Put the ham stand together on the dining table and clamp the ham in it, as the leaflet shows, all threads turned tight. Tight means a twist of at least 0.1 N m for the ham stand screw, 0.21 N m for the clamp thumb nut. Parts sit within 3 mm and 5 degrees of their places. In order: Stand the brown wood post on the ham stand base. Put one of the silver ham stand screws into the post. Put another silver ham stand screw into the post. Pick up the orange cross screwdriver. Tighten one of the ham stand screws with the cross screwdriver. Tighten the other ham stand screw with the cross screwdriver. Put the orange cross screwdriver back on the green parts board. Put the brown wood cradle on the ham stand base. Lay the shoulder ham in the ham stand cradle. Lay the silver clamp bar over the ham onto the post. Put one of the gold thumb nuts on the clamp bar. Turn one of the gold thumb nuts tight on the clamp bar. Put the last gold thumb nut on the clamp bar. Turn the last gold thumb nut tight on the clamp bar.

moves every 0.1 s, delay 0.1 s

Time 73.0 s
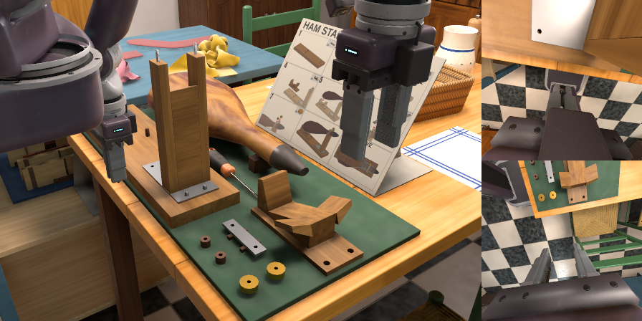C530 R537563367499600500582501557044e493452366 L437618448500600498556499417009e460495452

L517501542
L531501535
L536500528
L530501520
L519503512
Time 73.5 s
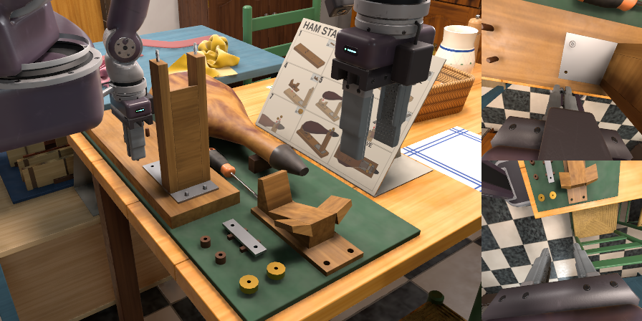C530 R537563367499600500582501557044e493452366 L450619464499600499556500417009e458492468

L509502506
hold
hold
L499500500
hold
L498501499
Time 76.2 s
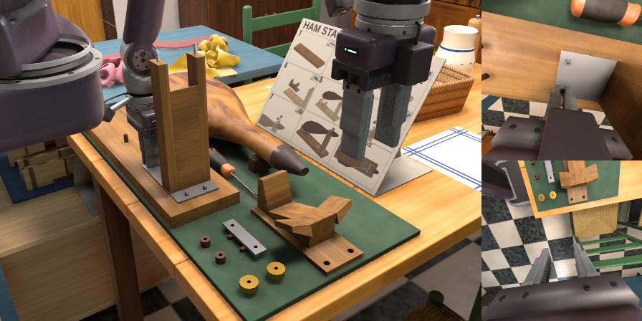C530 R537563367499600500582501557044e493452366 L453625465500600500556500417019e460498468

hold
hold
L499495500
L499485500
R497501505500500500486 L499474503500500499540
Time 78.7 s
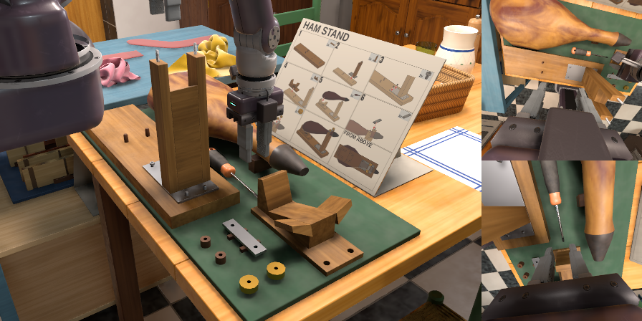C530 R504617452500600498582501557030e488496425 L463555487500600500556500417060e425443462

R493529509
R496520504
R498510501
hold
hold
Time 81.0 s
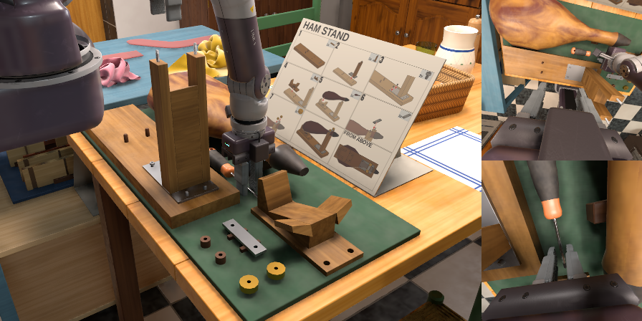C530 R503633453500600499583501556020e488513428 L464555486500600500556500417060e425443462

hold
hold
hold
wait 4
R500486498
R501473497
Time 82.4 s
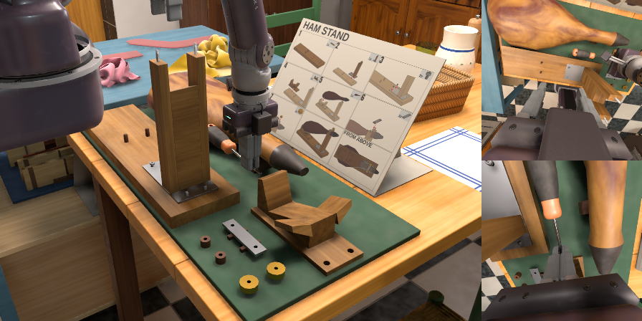C530 R505614451498600503583500556005e490492422 L465553485504600498555496416060e424442461

R520459484511500507500 L515487480491503486500
R521459484513500508500 L517485479491503485500
R519461486515499507500 L518484480490503484500
R514468490516498505500 L518484480490503484500
R508475494517498502500 L517484481490504484500
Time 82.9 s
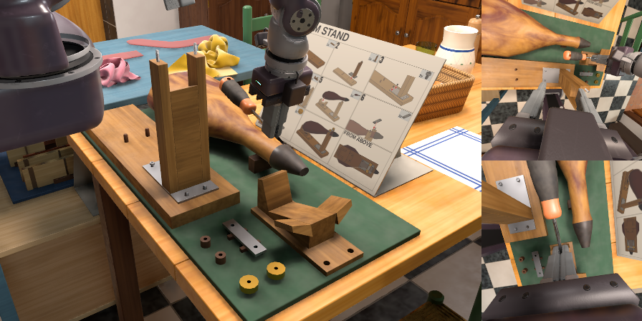C530 R516591444485595528582496557005e496478404 L475545474532592479544466417060e418441459

R505479497518498501500 L517483481490504484500
R503481497518497501500 L516483481490503484500
R503481497518497500500 L517483480491503484500
R503481497517498500500 L518485480491503485500
R503481497517498500500 L519496481493502489500
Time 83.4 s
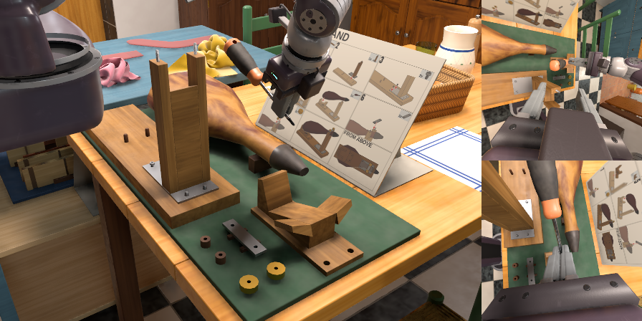C530 R518581442483581557579478557005e496477391 L485537464554576462527443423060e416442458

R502483497516498500500 L519508482496501493500
R501486498513498501500 L516513485498501496500
R501489498510498501500 L512513489
L506508494
R499498499502500500500 L501503498
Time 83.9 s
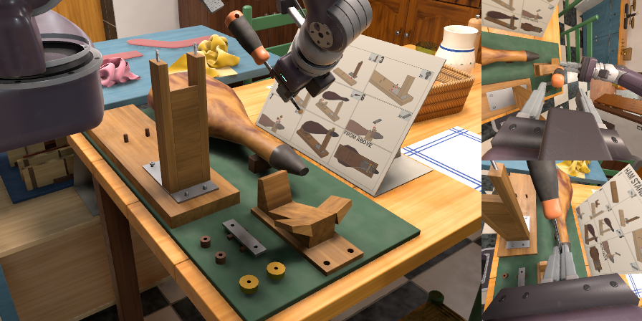C530 R520575441480567571578466553005e497478385 L493543457558571459522438424060e423447460

hold
hold
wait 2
R498499500
hold
hold
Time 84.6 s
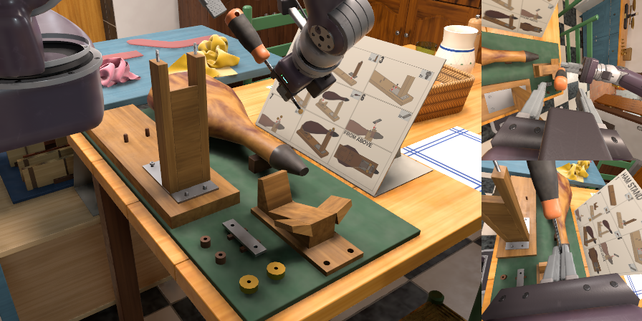C530 R520575441480567572578466553005e497478385 L493543457558570459522438425060e423447460

hold
R499499500 L505507496500499500490
L511516492500498500500
L514520490
L514519490
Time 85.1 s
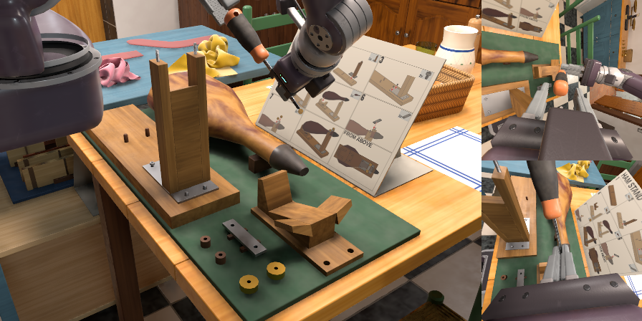C530 R520575441480567572578466553005e497478385 L497549454558571460523438425050e428451460

L514518489
L514517490
L513516490
L511514491
L506508495
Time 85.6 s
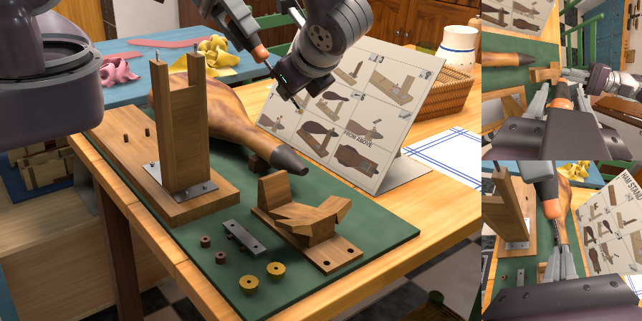C530 R520575441480567572578466553005e497478385 L505559449558571460523438425050e437458460

hold
hold
L498499500500500500460
L499500500500500500460
L499500500500500500468
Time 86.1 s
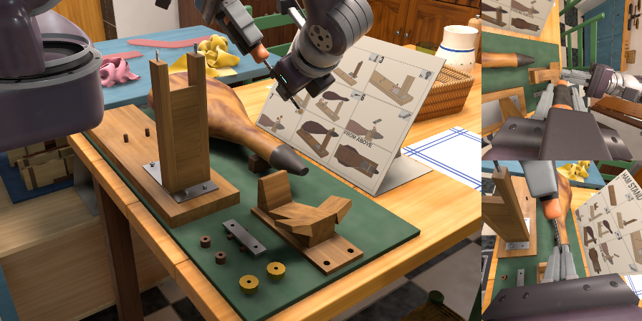C530 R520575441480567572578466553005e497478385 L506559449558571460523438425030e437459459

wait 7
L498500500
hold
hold
R499498500500500500525
hold
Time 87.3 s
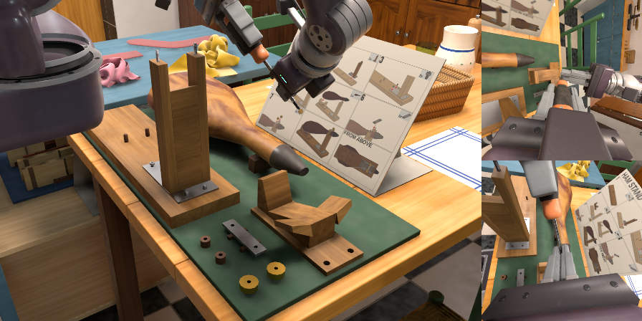C530 R520575441480567572578466553014e497478385 L505559449558570460523438425030e437459460

L499499500
hold
R499498498
R501492492
R502486485 L498499501500499500500
R503483482 L492498508502497504500
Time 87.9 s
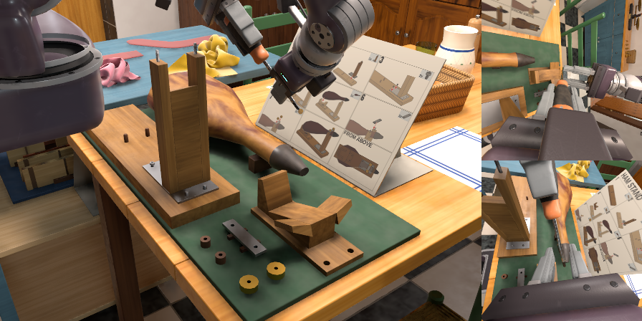C530 R520572439480567572578466553030e496475382 L505559449558571460523438425030e437459459

R503485484 L485497516504496509500
R501491491 L480497522506495513500
L478497526507493515500
R499499500 L477497528507493515500
L476496527507493516500
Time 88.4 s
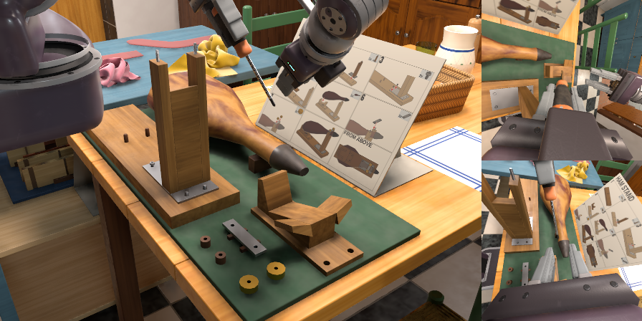C530 R521568434480567572578466553030e495472379 L495558461544586473544454423030e434451461

L473497524508493516500
L471498520508493516500
L468499512508493516500
L465501505508493516500
L463502500507493516500
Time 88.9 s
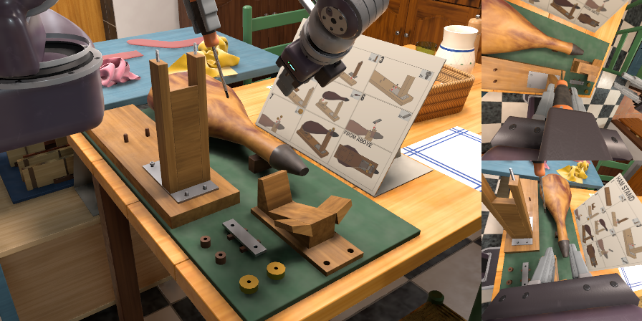C530 R521568434480567572578466553030e495472379 L481557469522597489562477425030e431444459

L464502497507493515500
L470501497506494513500
L478500497505496509500
L487500498503498505500
hold
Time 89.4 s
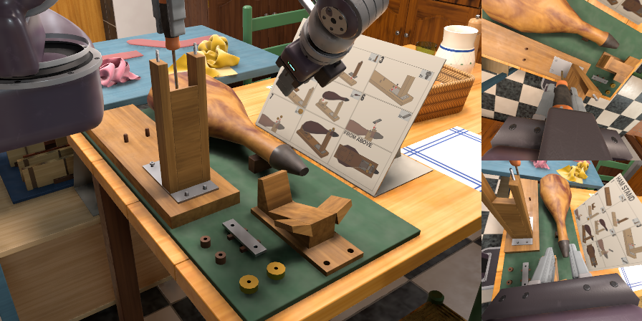C530 R521568433480567572578466553030e495472379 L467558468501600500572499431030e430442456

L498499500
hold
hold
R499503500e499506499 L499503500e501503501
R499509500e499513499 L499509500e501510501
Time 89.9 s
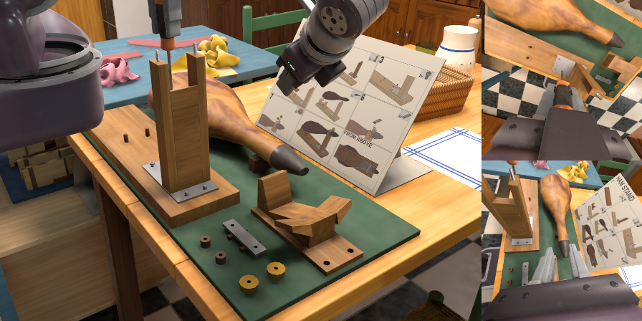C530 R521568434480567572578466553030e495473379 L466559468500600500572500431030e431442456

R499516500e500518500 L499516500e501517501
R499522500e502522500 L499522499e503521501
R499523500e502522500 L499522499e503521501
R499520499e501520500 L499519500e501519501
R499518499e501519500 L499518500e501519501
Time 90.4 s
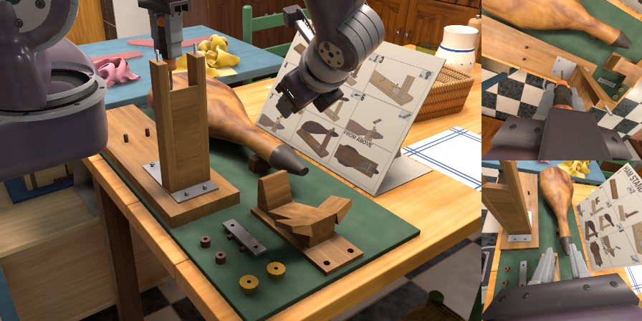C530 R522580434480567572578466553030e496484380 L466570468500600500572500431030e432453456

R499516500e500518500 L498517500e500518500
R499516500e500518500 L499517500e500518500
R499516500e500518500 L499516500e500518500
R499517500e500518500 L499516500e500518500
R499517500e500518500 L499516499e500518500
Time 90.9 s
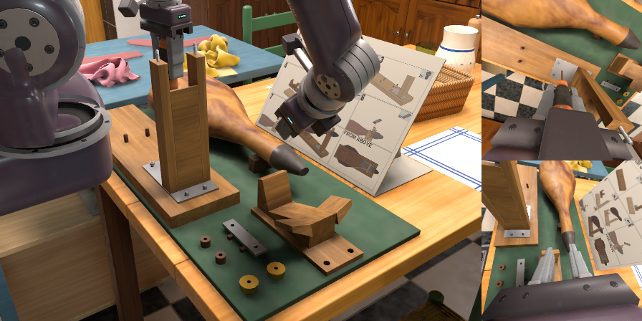C530 R522589434480567572578466553030e496494380 L466580468500600500572500431030e432462456

R499516499e500518500 L499517499e500518500
R499516499e500517500 L499516500e500518500
R499515500e500517500 L499515500e499517500
R499512500e499514500 L499512500e496515499
R499505500e498508499 Le496509499
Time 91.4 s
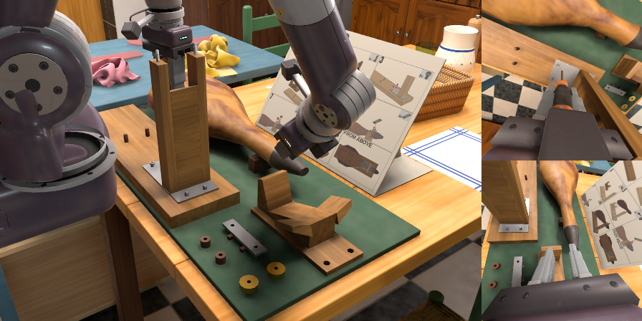C530 R522598433480567572578466553030e495503379 L466589468500600500572500431030e431472456

hold
hold
hold
hold
L498500505500499500500
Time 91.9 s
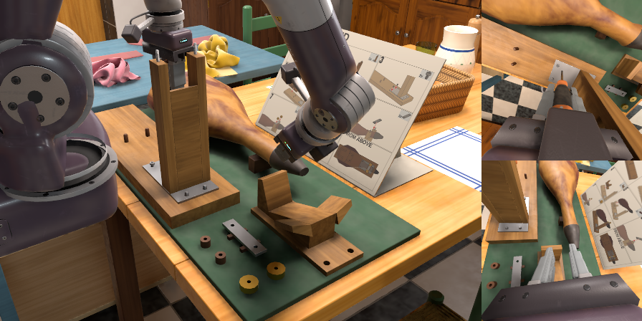C530 R522598434480567572578466553030e495504379 L466589468500600500572500431030e431472456

L496500511
L496501512500499500500
L496502510
L498504505
L499506501
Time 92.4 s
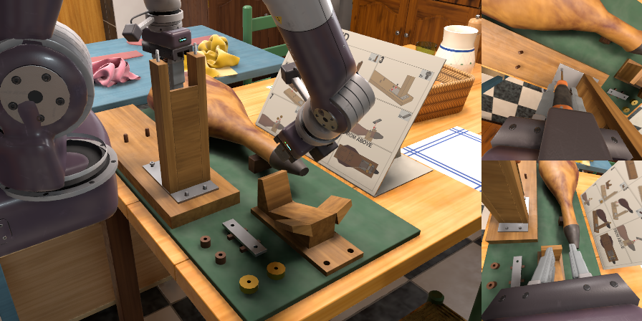C530 R521598434480567572578466553030e495504379 L465590473500600500573500432030e431473459

L499505500
L499503500500500500500
L499502500
L499503500500503500500
L499503500500521500500
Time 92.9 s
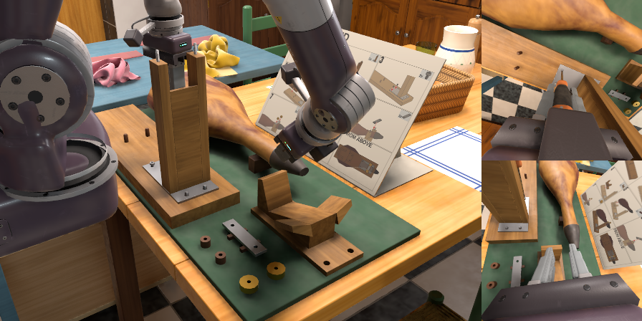C530 R521598433480567572578466553030e495504379 L465592473500600500572500431030e433474460

L499504499500541500500
L500504499500551500500
L499503498500552500500
L499503498500552500500
L498503498500552500500
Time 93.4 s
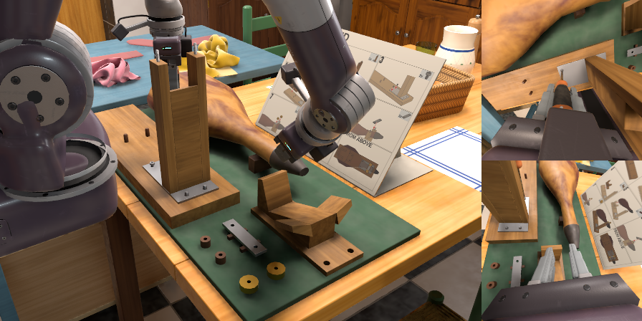C530 R521598433480567572578466553030e495504379 L465592473499600501482500402030e433475459

L498503498500553500500
L498503499500549500500
L498503499499531500500
hold
hold
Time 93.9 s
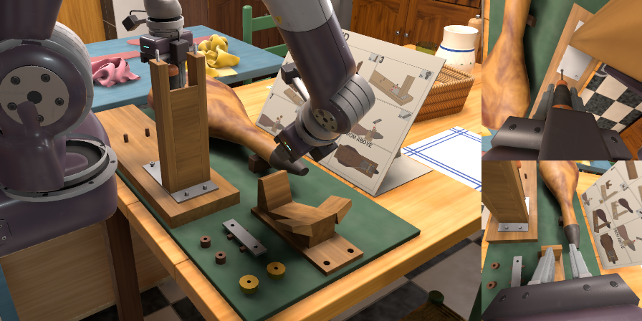C530 R521598433480567572578466553030e495504379 L465592473500600501432500427030e433475459

hold
L499502500500522500500
L498502501500544500500
L498502501500551500500
L498501500500552500500
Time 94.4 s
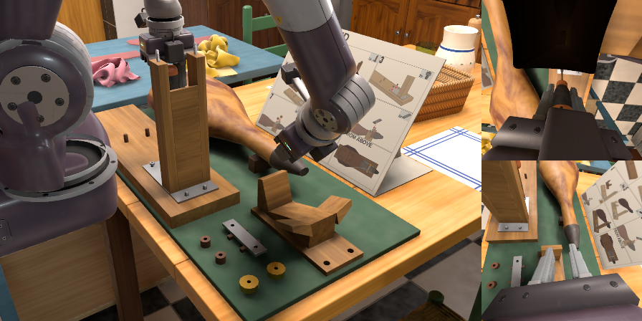C530 R521598433480567572578466553030e495504379 L465592473500600500402500479030e432475459

L499501500501552500500
L498501500501552500500
L498501500500552499500
L498501500500549499500
L499501500501531500500
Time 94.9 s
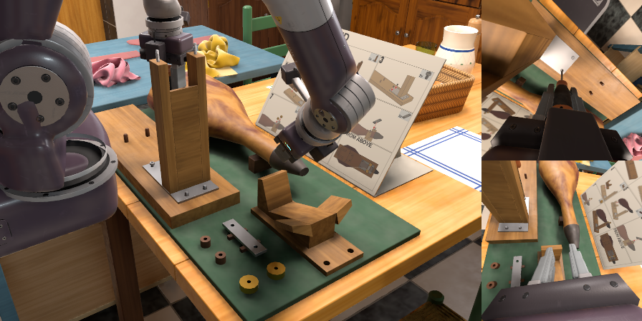C530 R521598434480567572578466553030e495504379 L465592473500600500424500565030e432475459

hold
hold
L499501500500500499500
hold
hold
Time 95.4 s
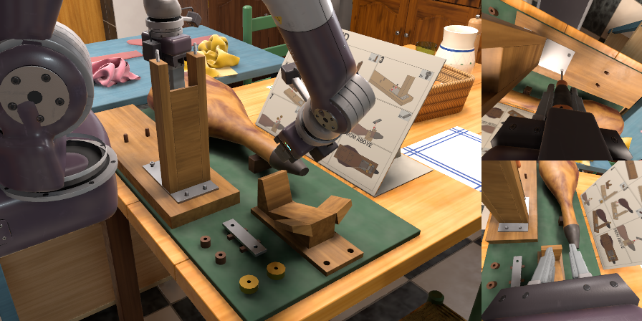C530 R521598434480567572578466553030e495504379 L465592473500600500427500568030e432475459

L499498500
L499495501500496499500
L499494501500475500500
L498497500500452500500
L499499499500443500500
L499499500500442500500
